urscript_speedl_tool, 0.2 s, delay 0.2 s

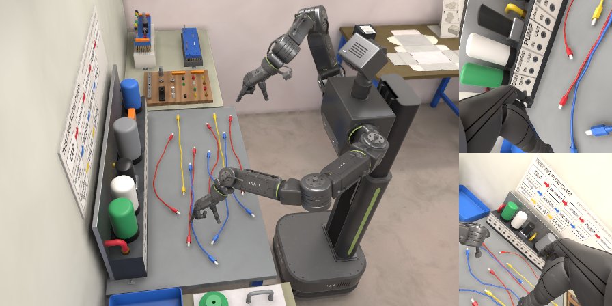R 106 785 1081, 0 100 0, -99 0 -14, 61, tips 13 -11 103, 13 89 104, 5 37 63, -9 33 56, -18 33 50. L -48 1146 835, 4 90 -43, 100 -7 -6, 61, tips 13 11 103, 13 -89 104, 5 -37 62, -9 -34 56, -18 -33 50. Base. Camera 1279, 3 69 72, 100 -4 0

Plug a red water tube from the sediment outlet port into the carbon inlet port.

speedl(in_tool([0.000, 0.000, 0.000, 0.00, 0.00, 0.00]), a=5) # right
rq_move(62) # right
set_thumb([0.000, 0.000, 0.000]) # right
set_index([0.000, 0.000, 0.000]) # right
set_middle([0.000, 0.000, 0.000]) # right
set_ring([0.000, 0.000, 0.000]) # right
set_little([0.000, 0.000, 0.000]) # right
speedl(in_tool([0.002, -0.015, -0.017, 0.07, -0.09, 0.02]), a=5) # left
rq_move(62) # left
set_thumb([0.000, 0.000, 0.000]) # left
set_index([0.000, 0.000, 0.000]) # left
set_middle([0.000, 0.000, 0.000]) # left
set_ring([0.000, 0.000, 0.000]) # left
set_little([0.000, 0.000, 0.000]) # left
set_base([0.000, 0.000, 0.00])
